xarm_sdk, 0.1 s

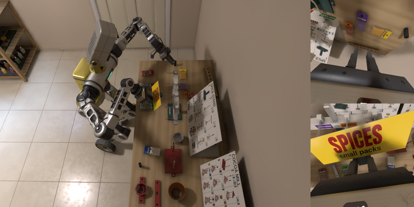R 444 -104 282, 63 15 -76, 37 -92 13, 25. L 464 302 216, 64 0 -77, -19 97 -16, 26. Base. Camera 720 -801 1402, -19 51 -84, 95 30 -4
right.set_servo_cartesian([444.1, -104.0, 281.6, 170.3, -39.4, 28.3])
right.set_gripper_position(194)
left.set_servo_cartesian([464.1, 302.0, 215.7, -167.9, 38.4, -161.1])
left.set_gripper_position(199)
base.move(0.0, 0.0, 0.0)

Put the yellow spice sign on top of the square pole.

right.set_servo_cartesian([462.2, -83.6, 311.2, 170.2, -48.7, 27.3])
right.set_gripper_position(1)
left.set_servo_cartesian([464.1, 302.0, 215.6, -167.9, 38.4, -161.1])
